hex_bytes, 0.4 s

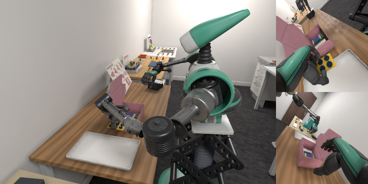R 84 466 1193, -33 82 -48, -47 -58 -67, 73, tips 15 3 125, 21 90 126, 4 91 126, -12 91 122, -28 93 108. L -106 537 767, 0 100 0, -28 0 -96, 27, tips 16 -18 107, 16 -75 108, 6 -45 62, -10 -42 56, -22 -42 51. Base. Camera 1437, 0 40 92, 100 -1 0

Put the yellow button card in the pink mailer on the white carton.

8008008008008008003D88008008008008008008008008008008008008008008007F23727EE8077EB7EAE24800800800800800800800800800800800800800800800800800800
